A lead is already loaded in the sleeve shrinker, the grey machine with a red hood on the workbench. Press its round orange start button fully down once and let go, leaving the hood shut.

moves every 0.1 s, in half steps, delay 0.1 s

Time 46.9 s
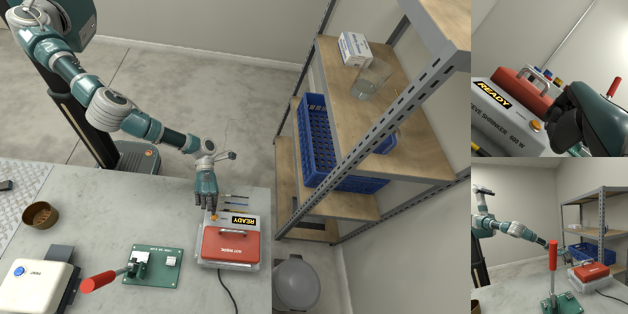C556 R503698321510573433511432427000t521544581i517548624m506543574r490540566l478539559e425634370

R500524502
R496522502e513518523
R496522502i500498500e513514523
Ri500498500
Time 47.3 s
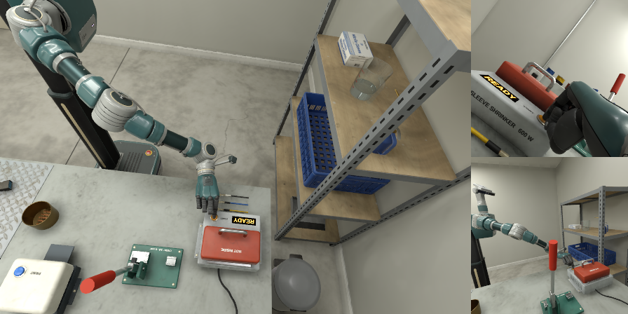C556 R504703320510573433511432428000t521544581i517549625m506543574r490540567l478539559e427638373

Ri500498500
Ri501496499
R496514498
Ri501495498
R496502500i501494498
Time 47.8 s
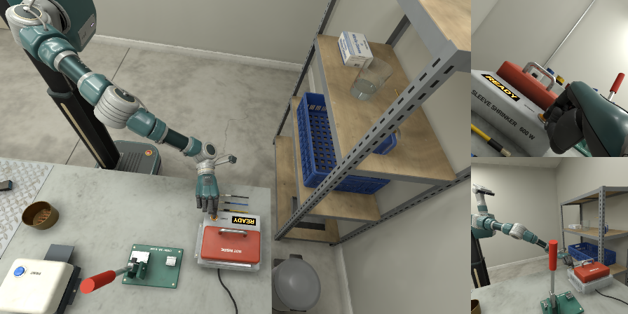C556 R504703321511573432510431428000t521544581i517551626m506543574r490540566l478539559e428638375

R496478502
R495444512i501494498
R492408531i501495498
R489396549i499500500
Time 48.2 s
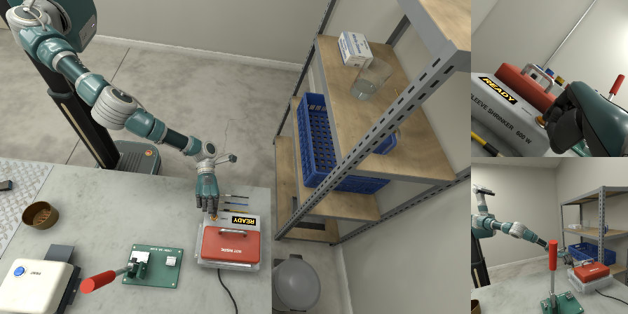C556 R504700321510574433511432427000t521544581i518546624m506543574r490540567l478539559e427634372

R488410561i499503501
R487436559
R491458549
R494476530
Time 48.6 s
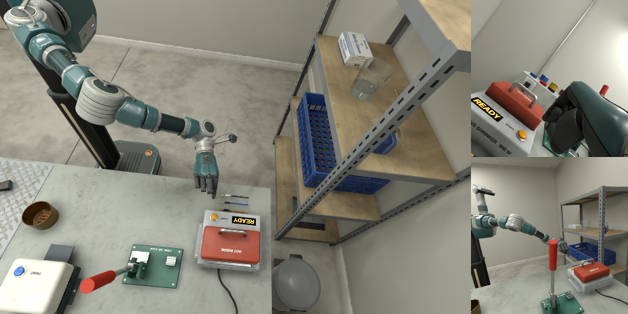C556 R502682331511573433511432427000t521544581i517546624m506543574r490540566l478539559e424621366

hold
R496496506
hold
hold
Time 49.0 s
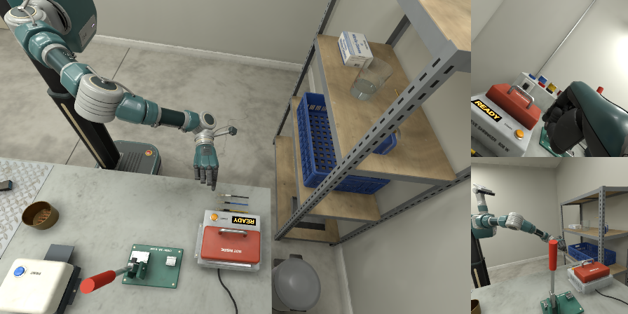C556 R502680335510573433511432427000t521544581i518546624m506543574r490540566l478539559e424619365

hold
hold
hold
hold
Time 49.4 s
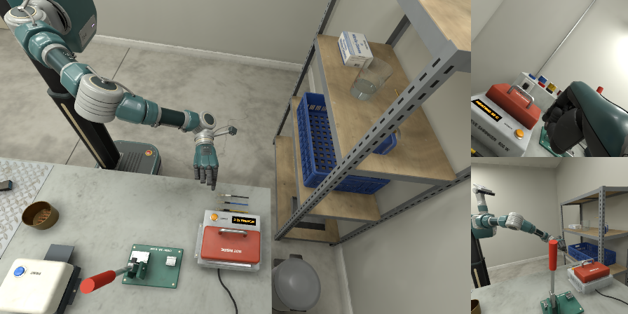C556 R501680335510573433511432427000t521544581i518546624m506543574r490540566l478539559e424619365

hold
hold
hold
hold
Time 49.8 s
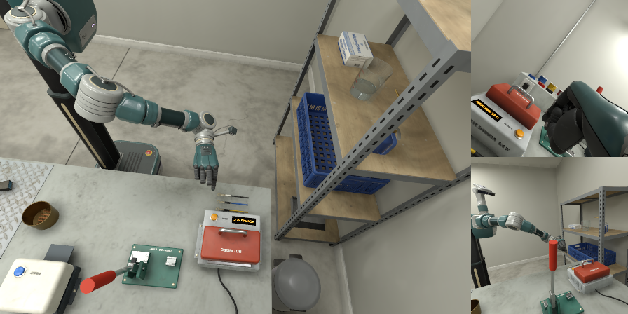C556 R501680335510574433511432427000t521544581i518546624m506543574r490540566l478539559e424619365

done
